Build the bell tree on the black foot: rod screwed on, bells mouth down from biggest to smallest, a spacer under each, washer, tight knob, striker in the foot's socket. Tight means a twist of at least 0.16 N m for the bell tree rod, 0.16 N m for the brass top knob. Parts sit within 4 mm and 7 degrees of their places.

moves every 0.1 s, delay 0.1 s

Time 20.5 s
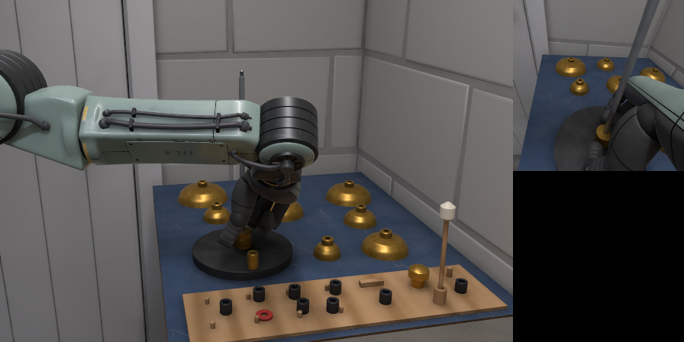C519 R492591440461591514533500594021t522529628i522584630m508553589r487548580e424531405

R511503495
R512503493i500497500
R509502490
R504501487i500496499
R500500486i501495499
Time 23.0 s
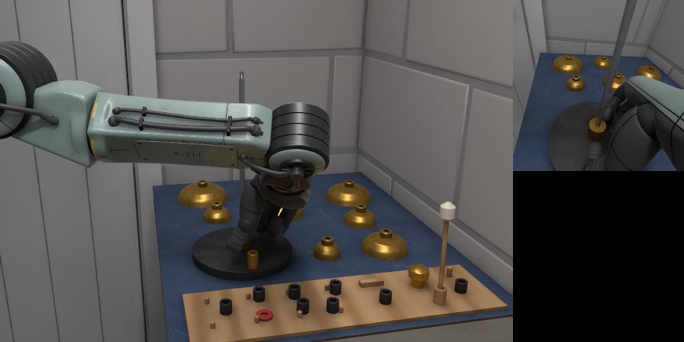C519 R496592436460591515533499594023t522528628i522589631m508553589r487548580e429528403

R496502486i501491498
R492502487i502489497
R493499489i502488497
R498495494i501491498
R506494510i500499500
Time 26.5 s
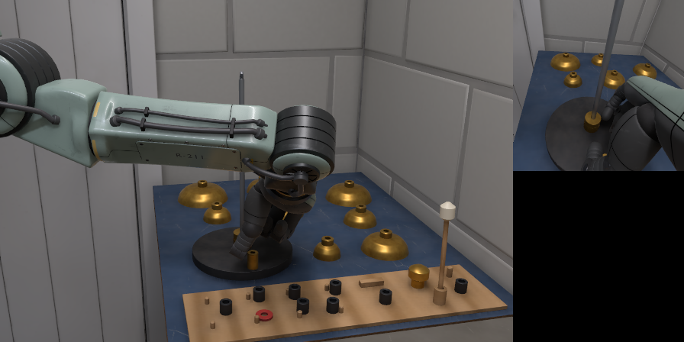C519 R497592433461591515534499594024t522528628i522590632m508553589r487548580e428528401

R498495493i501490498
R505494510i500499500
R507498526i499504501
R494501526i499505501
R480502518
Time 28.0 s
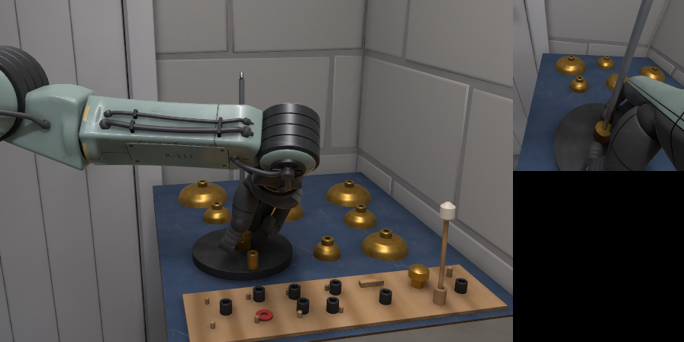C519 R494593438460591515533499594022t522528628i523587631m508553589r487548580e427529404

R505501487
R501501486i500494499
R497501485i500491498
R494501486i501487497
R496499486i502483495
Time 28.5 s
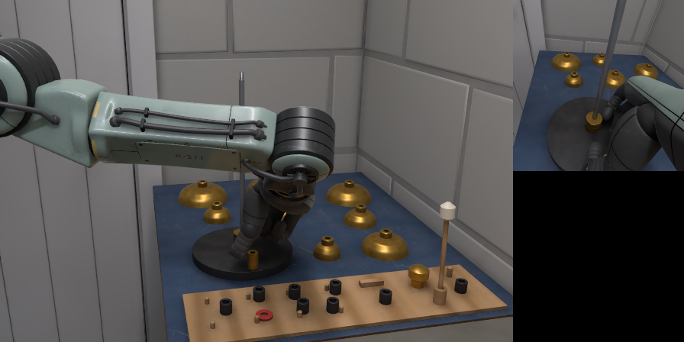C519 R496592433461591515534499594027t522528628i521595633m508553589r487548580e428528402

R499496490i503480494
R503495507i502486495
R506497525i500502501
R493501527i499507502
R480503519i499507502
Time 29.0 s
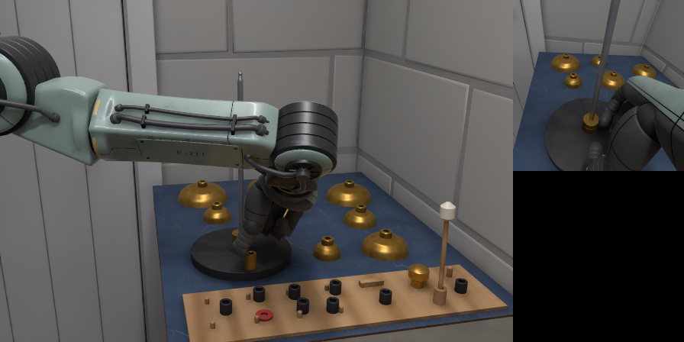C519 R497591437460591514534500594018t522529628i524578629m508553589r487548580e428528404

R483504505i499504501
R494504495
R505503493
R510502496
R511501494
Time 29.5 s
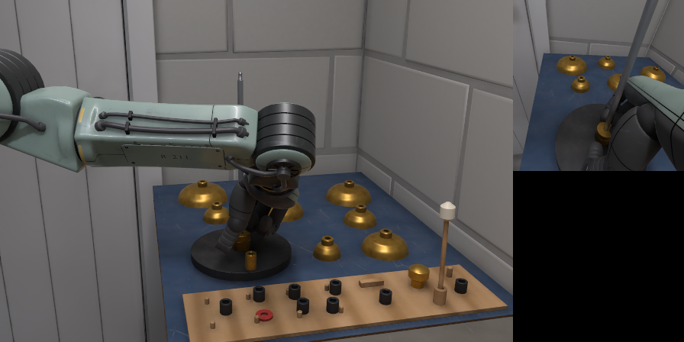C519 R493593439460591515533499594022t522528628i522586631m508553589r487548580e426530404

R509501490i500497499
R505500488
R500499487i501496499
R497500487
R494500487i502490498
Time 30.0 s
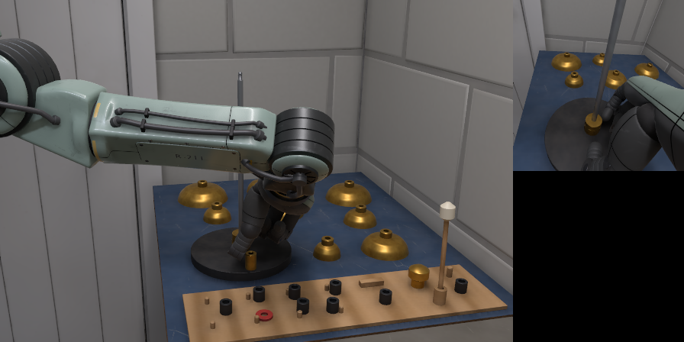C519 R496593434461591515534499594025t522528628i521591632m508553589r487548580e429528402

R496498488i502488497
R499496491i503485496
R503495508i502491497
R506497525i500502500
R494501527i499505501
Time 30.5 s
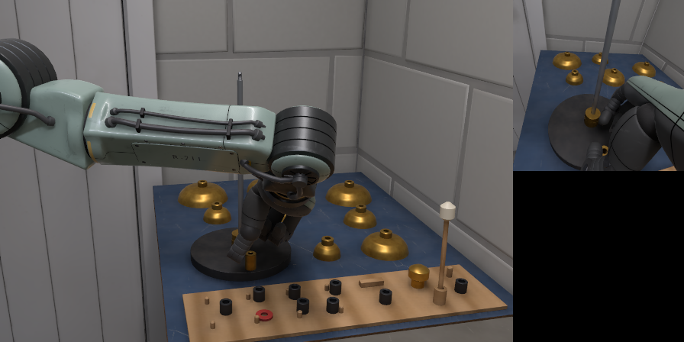C519 R497591433460591515534499594018t522528628i524578628m508553589r487548580e430527403

R480502519i499505502
R482501509
hold
hold
R501501500
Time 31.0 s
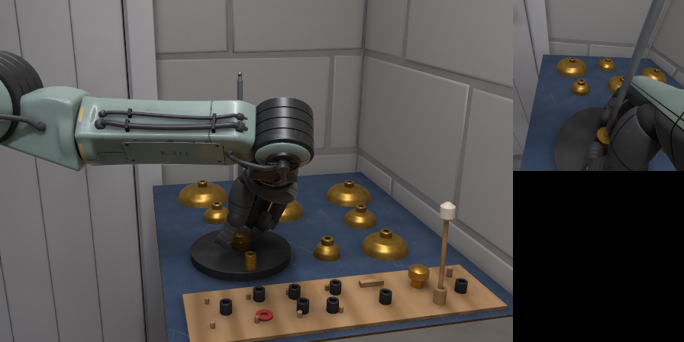C519 R491591440461591514534500594021t522528628i523583630m508553589r487548580e423532405

hold
hold
R504499500i500499500
R508500501t500503500i500497499m500500499r500500499
R507505501t500501500i500499500m500500501r500501500
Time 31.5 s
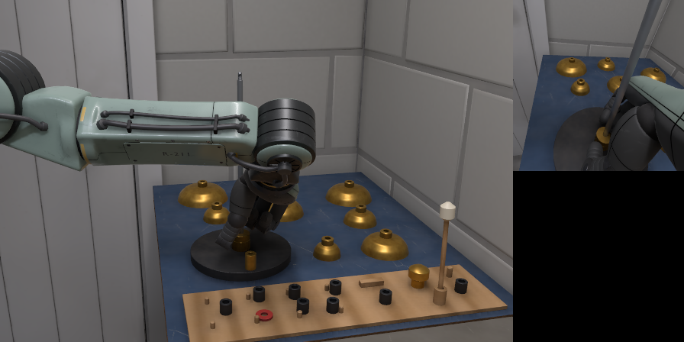C519 R493591441460591514533500594020t522529628i523583630m508553589r487548580e425530405

R503511500t500501500i500499500m500499500r500500499
R500509500i500501500m500500501r500500501
R499505500i500501500
R500503500
hold
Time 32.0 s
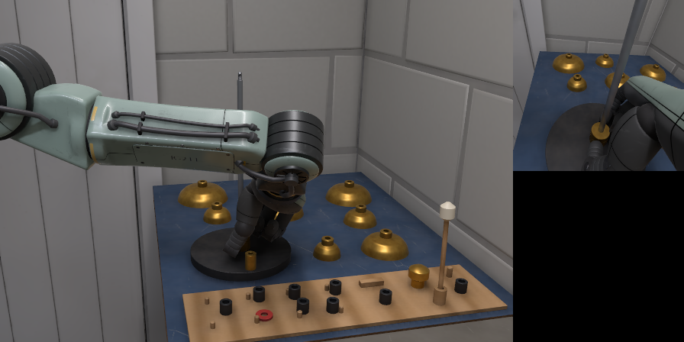C519 R494595441460591514534500594018t522530628i523582630m508553590r487548580e427529405

hold
hold
R499499500t500501500i500499500
Rt500505500i500495500
hold
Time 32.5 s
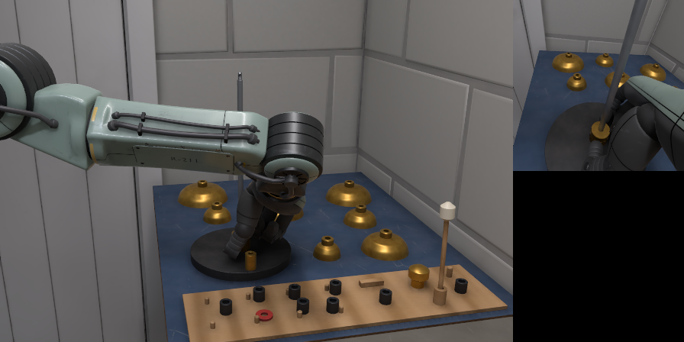C519 R494595441460591514534500594018t522531628i523582630m508553590r487548580e427529405

R500501500i501495500
Rt500497500i501495500
R500500500500502500500t500498500i500499500
R500500499500512500500t501506497i501494497m500500498r500500498
R499500498500524500500t501515494i502487493m500499496r500500496
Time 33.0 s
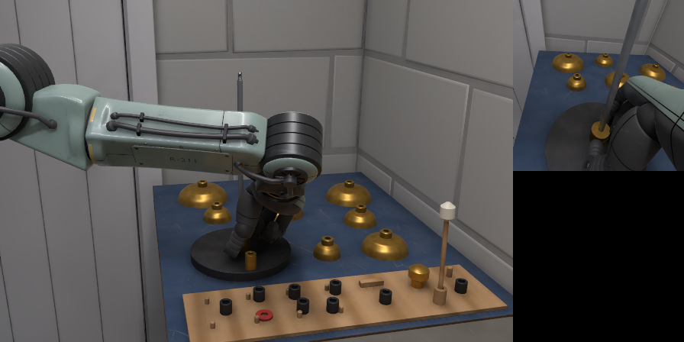C519 R494595441461591516537500593014t522532629i524577630m508553590r487548580e423532405

R498500498500529500500t501519492i503483491
R499499499500529500500m500500496r500500496
R499500499500529500500t504518493i504480490m500500496r500500497
R500500499500529500500m500500496r500500497
R500501499500528499500t506518493m500500496r500500497
